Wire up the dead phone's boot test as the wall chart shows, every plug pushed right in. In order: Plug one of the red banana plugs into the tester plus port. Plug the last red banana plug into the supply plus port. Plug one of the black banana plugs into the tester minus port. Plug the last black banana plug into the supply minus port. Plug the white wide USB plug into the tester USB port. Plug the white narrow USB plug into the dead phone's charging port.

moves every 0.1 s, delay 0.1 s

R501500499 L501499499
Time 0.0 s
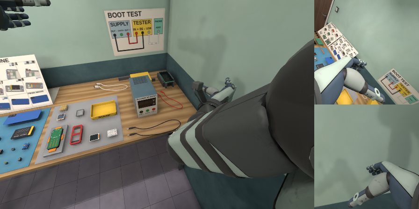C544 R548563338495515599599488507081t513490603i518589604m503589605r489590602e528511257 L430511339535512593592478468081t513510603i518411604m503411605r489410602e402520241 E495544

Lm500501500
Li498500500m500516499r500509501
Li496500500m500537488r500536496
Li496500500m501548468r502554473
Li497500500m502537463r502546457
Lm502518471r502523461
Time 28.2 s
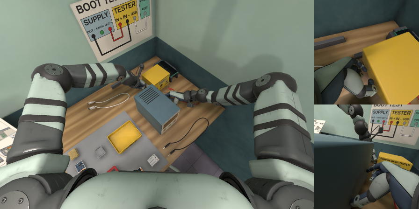C561 R512654336437571468437477574055t512491603i514582606m505537563r492534556e583573301 L487656369577564506554440441015t515480591i514441592m505463563r491466556e427570307 E501560

R505499502t509502500i503494501 L493499493t500501500
R506499504i503495501 L495499495t497499499
R506499505t503501500i499503500 Lt496499499
R505499504t495498501i496511498
Rt493496501i495512497 Lt498499499
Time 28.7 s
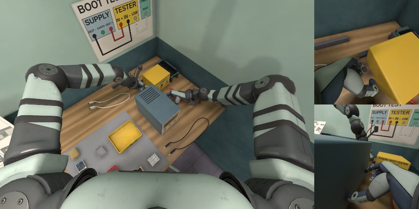C561 R515654339437570467436478574051t521493603i518577607m505537563r492534556e584575301 L486655368577563506554440441016t516481591i514441592m505463563r491466556e425570307 E501560

hold
Rt495499499
Ri499502499
Rt498500500
hold
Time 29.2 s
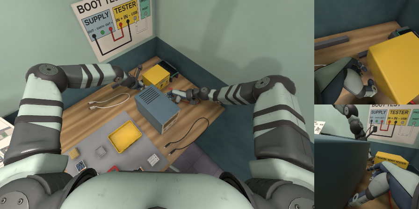C561 R516654339437570467436478574060t513490603i513588604m505537563r492534556e584575301 L486656368577564506554440441015t514480590i514441592m505463563r491466556e425570307 E501560

hold
hold
R501498500t500501501i500498501
R503496502t500504501i500495500
R506493505500501500500t500508501i500492496
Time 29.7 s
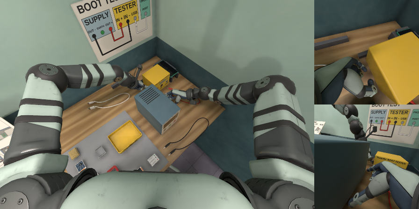C561 R516654340437570467436478574059t512490603i513586605m505537563r492534556e585575301 L486656368577564506554440441015t514480590i514441592m505463563r491466556e425570307 E501560

R509491507500502500500t500510498i499490492
R512491510499506500500t500511494i500490488
R513492511498510500500i500491489
R513495511496516500500t501504495i501491493
R512498511495520500500i501490497
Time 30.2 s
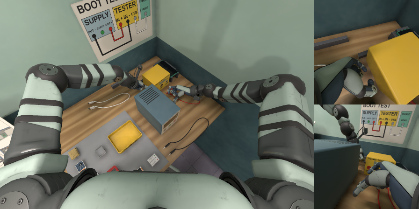C561 R521650345434569472445480581031t516509603i513569593m505537563r492534556e588573299 L486656368577564506554440441015t514480590i514441592m505463563r491466556e425570307 E501560

R512500511495523500500t499495492i501495500
R511501511495525499500t499499488i501495500
R511502511494525499500t499504490i500496500e511498494
R511503510494525500500t500508493e508500495
R511505510494525500500t501510496i500498500
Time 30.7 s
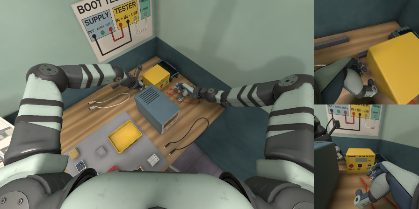C561 R528651352427568495484490598027t513508593i514560591m505537563r492534556e594569296 L486656368577564506554440441015t514480590i514441592m505463563r491466556e425570307 E501560

R510507511495524499500t501509499 L500500498
R507510511496521499500t500505499i501494498m500500499r500500499
R503512509496518500500t500497500i500499500m500500499r500499500
R499512507497514500500t500499500i500501500m500499500r500499500
R496510505498509499500t501503500i500502501m500500501r500500501
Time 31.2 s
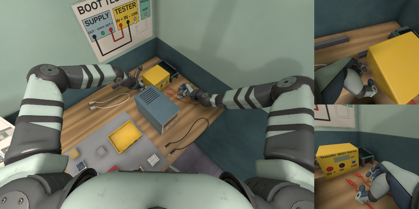C561 R532657359429569518523499597018t513516590i514556591m505537562r492534555e593571296 L486656368577564506554440441015t514480590i514441592m505463563r491466556e425570307 E501560

R495508503499505499500t500510498i501492497m500500499r500501499
R495505502t500501500i500501500m500501500r500501500
R497502500t500501500
Ri499505502m500500501
hold
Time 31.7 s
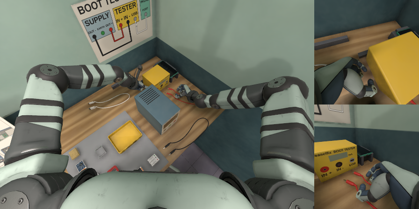C561 R530660361431569521529500596015t514520590i514558591m505537562r492534555e590574298 L486656368577564506554440441015t514480590i514441592m505463563r491466556e425570307 E501560

hold
hold
R496501500
R491503500
R484506501500501500500
R479509501500502500500
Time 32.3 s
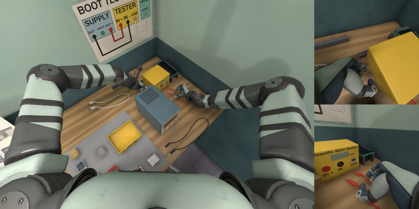C561 R527661361431569521529500596015t514520590i514559592m505537563r492534555e588574299 L486656368577564506554440441015t514480590i514441592m505463563r491466556e425570307 E501560

R479510501500502500500
R483509501500502500500
R490509501
R495508500
R498506499
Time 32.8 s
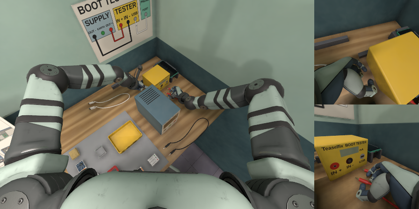C561 R519666362432570523532500595015t514520590i514559592m505537563r492534555e581580302 L486656368577564506554440441015t514480590i514441592m505463563r491466556e425570307 E501560

R499505499
hold
hold
R499505498r500500501
hold
R499504498499499500500
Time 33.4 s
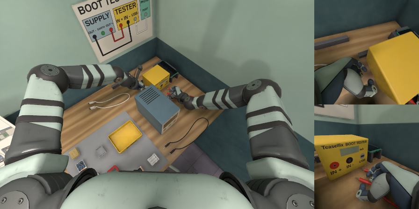C560 R519667363433570524533499594015t514520590i514559592m505537563r491534555e580581303 L486656369577564506554440441015t514480590i514441592m505463563r491466556e425570308 E501560

R499501498498499498500
R500498498497500495500r501500501
R500496499496500494500
R501496499497500494500
R500499498499500496500
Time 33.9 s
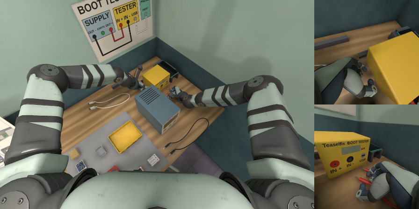C561 R519666362438576521533500595015t514520590i514559592m505537563r492533556e579577302 L486657368577564506554440441015t514480590i514441592m505463563r491466556e425570307 E501560

R499503498r499500499
R499505499
hold
R500501499
hold
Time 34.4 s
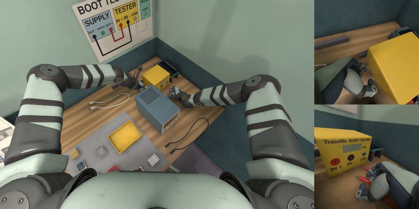C561 R519668362440578521533500595015t514520590i514559592m505537563r491533555e578577303 L486656368577564506554440441015t514480590i514441592m505463563r491466556e425570307 E501560

Rr501501500
hold
Rt500503500i500497500
Rt501505500i501495500
Ri501495500
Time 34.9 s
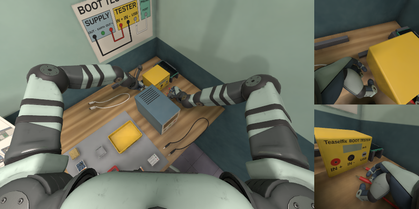C561 R519667363441578521533500595013t514521590i514557592m505537563r492534555e578577303 L486656368577564506554440441015t514480590i514441592m505463563r491466556e425570307 E501560

Ri501495500
Ri500495500
Rt500501500i500495500
Rt500502500i501495500
Rt500503500i501495500
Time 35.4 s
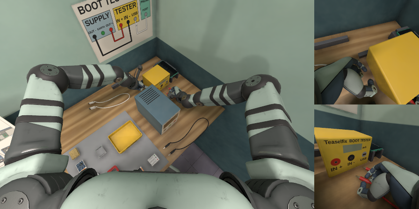C561 R519667363441578521533500595005t515526590i515550592m505537562r492534555e578577303 L486656368577564506554440441015t514480590i514441592m505463563r491466556e425570307 E501560

Rt500503500i501495500
Rt499503500i500495499
Rt499501500i500496499
Rt500502499i500497498m500500499
Rt501505497i501495496m500500497r500500498
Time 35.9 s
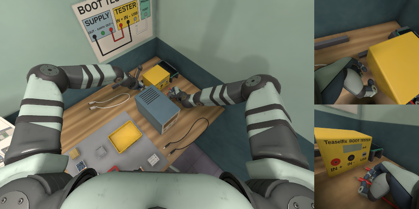C561 R519667363441578521533500595001t514528591i516545592m505537562r492534555e578577303 L486656368577564506554440441015t514480590i514441592m505463563r491466556e425570307 E501560

R500500499t502509495i502492494 L499498499
R500499499t501509495m500500497r500500497 L499496498
R500496499t501510495i502490494m500500497 L498491497501500500500
R500491499t500507497i501493496r500500498 L496483495502500500500
R499485498499501501500t500505498i501495498m500500497r500500498 L495475494505500500500
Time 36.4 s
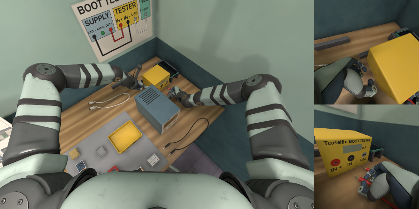C561 R519667362441578520533500595000t515528590i516545592m505537558r492534552e578577303 L485654367577564507554441441015t514480590i514441592m505463563r491466556e424569306 E501560

R499480497497502502500r500500498 L496468494508500499500e483486492
R498478496494504504500m500500497r500500498 L496463498511500500500e483486491
R497477495490507506500r500500498 L498462506514501502500
R496479494486509508500 L500465515516503505500
R495485492483511511500 L502472524516504508500
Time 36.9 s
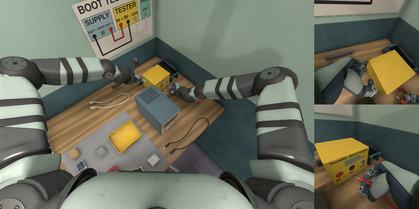C561 R518656361436575517539513591000t515528590i516545592m505537555r492534549e581569303 L483636369576562518555454430015t514480590i514441592m505463563r491466556e416560303 E501560

R495491491481512512500m500501499r499501499 L504478530516507510500
R495496491481513512500 L506485531514510511500
R494500491481513512500 L507492528513512512500
R493505490481512512500 L510498521512514513500
R494508491483511510500 L512502514512516512500
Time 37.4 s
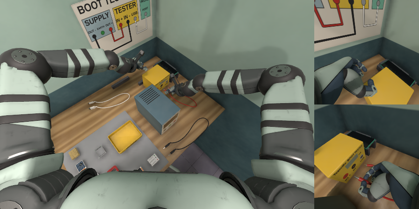C561 R514653356424564508550551569001t515528590i516545592m505538553r491535548e583566302 L485628384567571524547485413015t514480590i514441592m505463563r491466556e423556305 E501560

R495509492486509508500 L513505508511517511500
R496508493489507507500 L511509505509516510500
R496506494493504505500 L509513503507512508500
R498504496496502502500 L506516501505509505500
R499502497 L504516500503505503500
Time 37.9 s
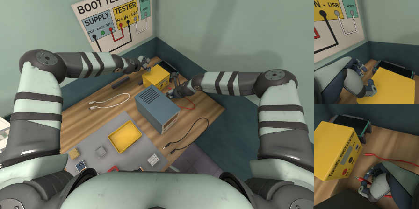C561 R511657353417555506550571550001t515528590i516545592m505538553r491535548e582571302 L491633388559579519523507403015t514480590i514441592m505463563r491466556e430559307 E501560

R499501498 L501516499501502501500
L500515499
L500513498
L500508499
L500505499
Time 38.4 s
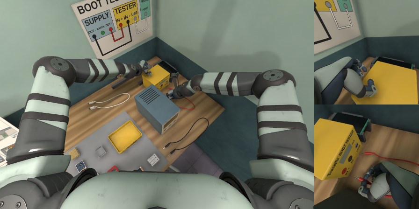C561 R511658353417555506551571549001t515528590i516545592m505538553r491535548e582571302 L492641388558579518519508402015t514480590i514441592m505463563r491466556e432565309 E501560

L499503499
hold
L500503499
Lt499500501
hold
hold
Lt498500502
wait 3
Lt497501501
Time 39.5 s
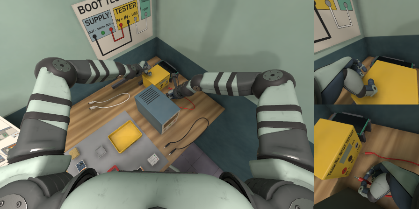C560 R511658353417555506551571549001t515528590i516545592m505538553r491535548e582571303 L492642389558579518519508402015t515480591i514441592m505463563r491466556e433566309 E501560

hold
R501500501
hold
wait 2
R497499503498500499500
R494498507497500497500
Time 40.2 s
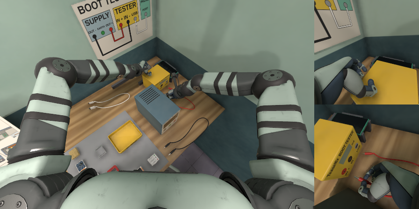C561 R511658353417556506551571549001t515528590i516545592m505538553r491535548e582572303 L492642389558579519520508402015t514480590i514441592m505463563r491466556e433566309 E501560

R490497511495500495500
R489498512494500494500
R490498510496500496500
R493499507498500498500 Lt497500501
R495499505
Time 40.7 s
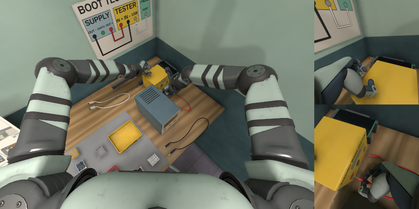C561 R507657359421562501556571543001t515528590i516545592m505538553r491535548e571570306 L492642389559579518520508402015t514480590i514441592m505463563r491466556e433566309 E501560

R497500504
R497500503
R498500502
hold
R499499500t502505498i501494496r500501499
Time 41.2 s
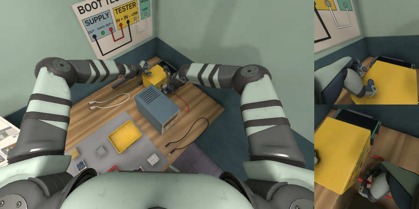C560 R505657361422562500556571543001t514528590i516545592m505538553r491535548e567571307 L492642389559579519520508402015t514480590i514441592m505463563r491466556e433566309 E501560

R499499500t502507497i501493495
Ri501492495m500500499 Lt498501501
Rt502509496i501491494
Ri502490494
Rt503510495i502490493
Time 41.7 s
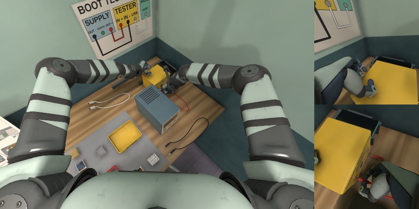C560 R505657361422562501556571543001t515528590i517545592m505538553r491536547e567571307 L492642389559579519520508402015t514480590i514441592m505463563r491466556e433566309 E501560

hold
Rt503509496i501491494
Rt502508497i501492495
hold
Rt502507498i502493496
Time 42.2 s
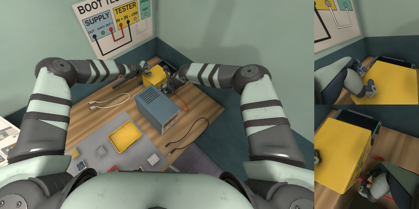C560 R505657361421562501556571543001t515528590i516545592m505538553r491536547e567570307 L492642389559579519520508402015t514480590i514441592m505463563r491466556e433566309 E501560

R500500500
R499500501t502511495i502490493m500500501
R497499502t503515492i502485489
R495499503t503517490i502483487
R494499504t504520488i503481485
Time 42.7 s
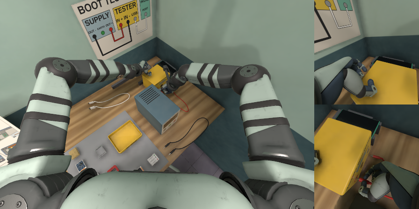C560 R505657361422562501556571543001t514528591i516545593m505538553r491536547e567571307 L492642389558579519520509402015t514480590i514441592m505463563r491466556e433566309 E501560

R494499505t505522486i505480483m500500499
R493498506t505523484i506478480
R492497507501500500500
R492497508
R492497508 Lt498502501
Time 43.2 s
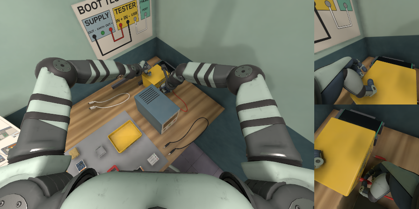C560 R502657363422562500556571543000t513529590i515546593m506538552r491536547e564571308 L491642389558579519520509402014t514479590i514441592m505463563r491466556e432566310 E501560

R494497507
R495497506
Lt499504502
hold
hold
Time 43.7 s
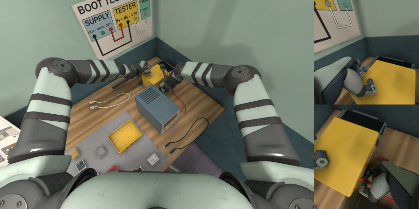C560 R501657364422562500556571543000t513530590i515546593m506538552r491536547e562572308 L492642389558579519520509402014t514478590i514441592m505463563r491466556e433566310 E501560

Lt498505502
hold
R496497505
R495497506
R495496507 Lt498506502
R495496507 Lt499506501
hold
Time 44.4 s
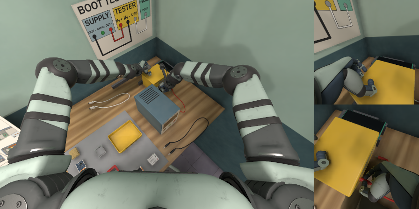C560 R501657364422562500556571543000t513530590i515546593m506538552r491536547e561572308 L491642389558579519520509402015t514480591i514441592m505463563r491466556e433566310 E501560

Lt498505501
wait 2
R496497505 Lt497504501
R495497506 Lt497503501
Lt497503500
R494496507
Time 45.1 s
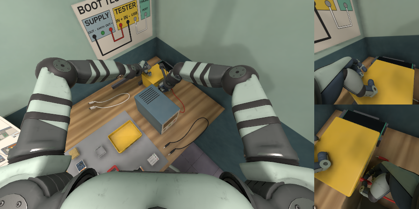C560 R500657365422563500556571543000t513530590i515546593m506538552r491536547e560572308 L491642389558579519520509402016t514480590i514441592m505463563r491466556e433566310 E501560

Lt498503500
Lt498503500
Lt498504500
hold
Lt498505500
hold
R495497506 Lt499505500
R497497505 Lt499506501
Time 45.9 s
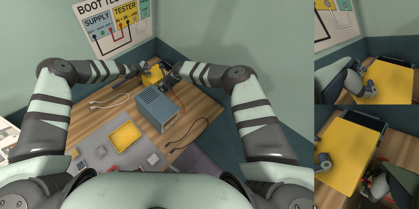C560 R500657365422563500556571543000t512530590i515546593m506538552r491536547e559572308 L491642389558579519520509402016t513481589i514441592m505463563r491466556e433567310 E501560

R499498503
R502498501 Lt500506501
R503499499
R503499499 Lt500505500
R503499499
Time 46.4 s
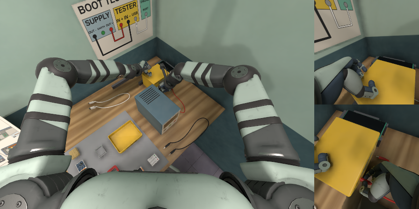C561 R501657364422562500556571543000t513530590i515546593m506538552r491536547e562572307 L492642389558579519520509402019t515484590i514441592m505463563r491466556e433566309 E501560

hold
Lt499505500
hold
Lt500505500
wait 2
Lt500504500
Lt501504500
Rt502512493i503487491
R503499500t499500500i500499500
R502499500t500499500i500501500 Lt500503499
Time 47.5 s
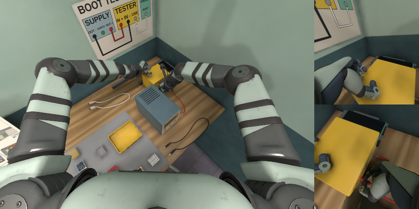C561 R501657363422562500556571543000t513529591i515545593m506538552r491536547e563571307 L492642389558579519520508402021t518486590i514441592m505463563r491466556e433566309 E501560

R500499500 Lt500503500
R500499499t501499499i500502500
R501498499i500502500
R506494498t500495500i499505500
R514489496t500492501i499509499m500499504r500499504 Lt497504501
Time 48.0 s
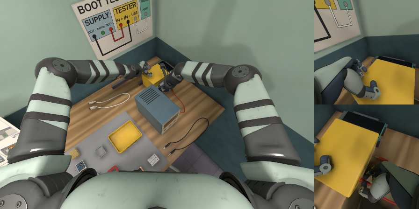C561 R502657364422562501556570543002t514527590i515548593m505538552r491536547e562571307 L492642389558579519520508402022t518487590i514441592m505463563r491466556e433566309 E501560

R519488495500500501500t500493500i499509498m500498506 Lt496498501
R518490494t501497500m500499506r500499504 Lt495497500
R513493495t501501500m500500505r500499504e514498497 Lt496496500
R506496497m500501504r501499504e507501499 Lt497496500
Rt500501500m500500503 Lt498496501
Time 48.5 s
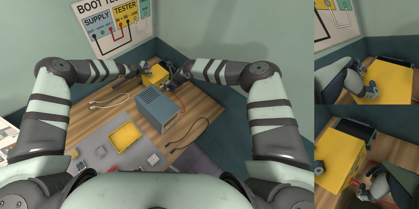C561 R509651362421561501556571544012t514522591i514557591m505536559r491534553e570566306 L492641389559579518519508402020t516485590i514441592m505463563r491466556e432565309 E501560

Rm500500502 Lt497498500i500502499
Rr500500501 Lt498495499i501506498m500500498r500500499
Ri500499500 Lt498491498i501509497m500500497r500500497
Lt498489497i501508497
Lt497498500i499495502m500500501r500500501
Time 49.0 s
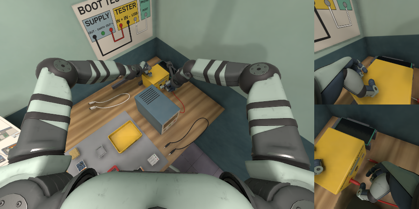C561 R509652362421562501556571543012t514522591i514557591m505536562r492534555e571568306 L492643388558579518519508402012t516480590i515447590m505463560r491466554e433567309 E501560

hold
Lt497504502i499493502
Lt497504502m500500501
R500499498 Lt496504502
Lt496504502
Lt496504502
Lt496505502
